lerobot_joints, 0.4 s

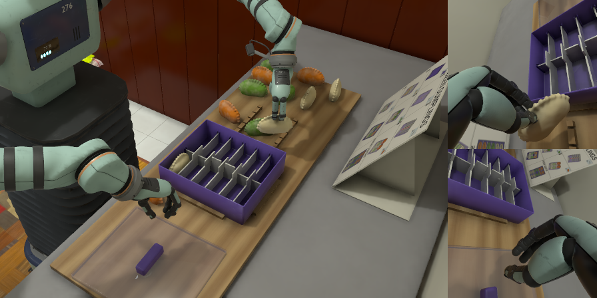R joints 77 70 -78 105 100 -44 11, 518 -181 127, 0 0 -100, 62 78 0, 15, tips 13 26 105, 18 53 106, 3 53 105. L joints 71 62 -62 85 115 -62 -8, 579 204 147, 0 1 -100, -55 83 1, 1, tips 13 -33 104, 18 -46 105, 3 -47 105. Torso joints 245. Base. Camera 929 -603 842, -38 62 -68, 85 53 1
{"right_j1.pos": 76.9, "right_j2.pos": 70.3, "right_j3.pos": -78.4, "right_j4.pos": 104.6, "right_j5.pos": 100.1, "right_j6.pos": -44.3, "right_j7.pos": 10.9, "right_grip.pos": 18, "right_thumb_x.pos": 12.7, "right_thumb_y.pos": 25.6, "right_thumb_z.pos": 104.7, "right_index_x.pos": 17.6, "right_index_y.pos": 52.8, "right_index_z.pos": 105.5, "right_middle_x.pos": 3.2, "right_middle_y.pos": 52.8, "right_middle_z.pos": 105.4, "left_j1.pos": 71.2, "left_j2.pos": 61.7, "left_j3.pos": -62.1, "left_j4.pos": 84.9, "left_j5.pos": 115.0, "left_j6.pos": -61.5, "left_j7.pos": -7.7, "left_grip.pos": 2, "left_thumb_x.pos": 12.8, "left_thumb_y.pos": -32.6, "left_thumb_z.pos": 104.2, "left_index_x.pos": 17.6, "left_index_y.pos": -46.5, "left_index_z.pos": 105.2, "left_middle_x.pos": 3.2, "left_middle_y.pos": -46.6, "left_middle_z.pos": 105.1, "t1.pos": 245.5, "forward.pos": 0.0, "left.pos": 0.0, "turn_left.pos": 0.0}

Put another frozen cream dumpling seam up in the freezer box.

{"right_j1.pos": 76.9, "right_j2.pos": 70.3, "right_j3.pos": -78.4, "right_j4.pos": 104.6, "right_j5.pos": 100.1, "right_j6.pos": -44.3, "right_j7.pos": 11.0, "right_grip.pos": 18, "right_thumb_x.pos": 13.0, "right_thumb_y.pos": 25.6, "right_thumb_z.pos": 104.4, "right_index_x.pos": 17.6, "right_index_y.pos": 52.8, "right_index_z.pos": 105.5, "right_middle_x.pos": 3.3, "right_middle_y.pos": 52.4, "right_middle_z.pos": 105.3, "left_j1.pos": 76.2, "left_j2.pos": 62.2, "left_j3.pos": -70.6, "left_j4.pos": 103.9, "left_j5.pos": 86.5, "left_j6.pos": -57.3, "left_j7.pos": 40.7, "left_grip.pos": 0, "left_thumb_x.pos": 12.7, "left_thumb_y.pos": -37.5, "left_thumb_z.pos": 103.2, "left_index_x.pos": 17.2, "left_index_y.pos": -43.9, "left_index_z.pos": 104.6, "left_middle_x.pos": 3.3, "left_middle_y.pos": -44.8, "left_middle_z.pos": 104.3, "t1.pos": 245.5, "forward.pos": 0.1, "left.pos": -0.1, "turn_left.pos": 0.0}
